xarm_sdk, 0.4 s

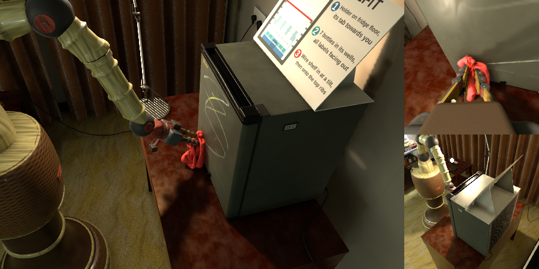R 722 44 889, 70 30 -65, 39 -92 0, 15. Base. Camera 560 -840 1780, 15 71 -69, 98 -17 5
arm.set_servo_cartesian([721.8, 44.0, 889.4, -179.7, -49.5, 22.9])
arm.set_gripper_position(95)
base.move(0.0, 0.0, 0.0)

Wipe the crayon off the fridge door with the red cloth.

arm.set_servo_cartesian([738.4, -55.6, 894.6, -180.4, -49.8, 23.0])
arm.set_gripper_position(54)
